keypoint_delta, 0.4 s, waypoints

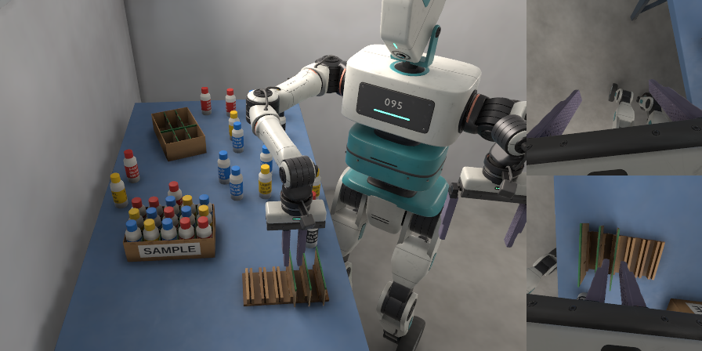R 71 816 763, 0 100 0, -100 0 -6, 20. L 467 706 730, 0 100 0, -99 0 17, 128. Base. Camera 919, 0 60 80, 100 0 0

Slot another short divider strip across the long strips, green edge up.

R500540500500500501500500501 L500500500 B500500500
